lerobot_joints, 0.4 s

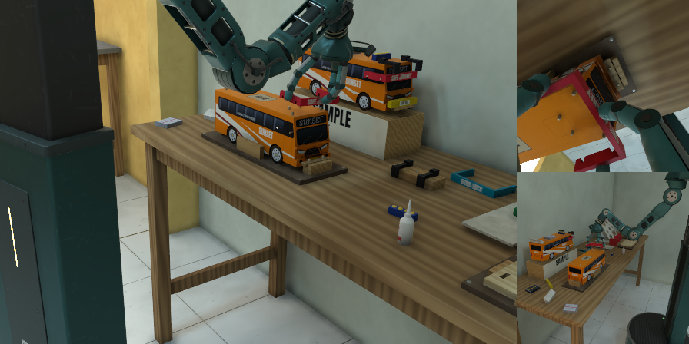R joints 16 33 94 25 -93 157, 568 -81 187, -3 9 -100, -95 -31 0, 90, tips 0 -70 151, 3 2 150, -75 43 150. Torso joints 725. Base. Camera -534 -737 481, 74 57 -36, 62 -79 3
{"j1.pos": 16.1, "j2.pos": 32.5, "j3.pos": 93.7, "j4.pos": 24.8, "j5.pos": -93.0, "j6.pos": 156.8, "grip.pos": 61, "thumb_x.pos": 0.0, "thumb_y.pos": -70.5, "thumb_z.pos": 151.5, "index_x.pos": 2.8, "index_y.pos": 1.6, "index_z.pos": 150.2, "middle_x.pos": -75.2, "middle_y.pos": 43.4, "middle_z.pos": 150.0, "t1.pos": 724.9, "forward.pos": 0.0, "left.pos": 0.0, "turn_left.pos": 0.0}

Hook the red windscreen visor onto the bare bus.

{"j1.pos": 15.6, "j2.pos": 31.1, "j3.pos": 93.2, "j4.pos": 24.3, "j5.pos": -91.9, "j6.pos": 155.6, "grip.pos": 51, "thumb_x.pos": -1.0, "thumb_y.pos": -50.6, "thumb_z.pos": 152.5, "index_x.pos": -9.1, "index_y.pos": 2.7, "index_z.pos": 144.1, "middle_x.pos": -46.2, "middle_y.pos": 35.4, "middle_z.pos": 157.0, "t1.pos": 724.9, "forward.pos": 0.0, "left.pos": 0.0, "turn_left.pos": 0.0}
